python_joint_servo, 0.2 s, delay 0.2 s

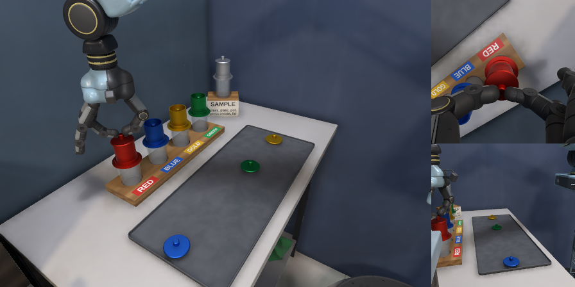R joints -18 54 19 69 -17 59 -21, 796 405 174, 0 2 -100, 51 86 2, 6, tips 0 -18 159, 30 94 176, 0 12 161, -30 95 176. Torso joints 610. Camera 217 680 530, 56 -62 -55, -75 -66 -2
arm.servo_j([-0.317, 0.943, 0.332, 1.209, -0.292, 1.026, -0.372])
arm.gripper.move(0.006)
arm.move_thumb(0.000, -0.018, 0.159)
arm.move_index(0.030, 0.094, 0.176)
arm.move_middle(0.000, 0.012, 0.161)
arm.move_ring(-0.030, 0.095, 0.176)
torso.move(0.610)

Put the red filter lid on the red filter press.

arm.gripper.move(0.010)
arm.move_thumb(0.000, -0.020, 0.158)
arm.move_index(0.030, 0.095, 0.176)
arm.move_middle(0.000, 0.014, 0.161)
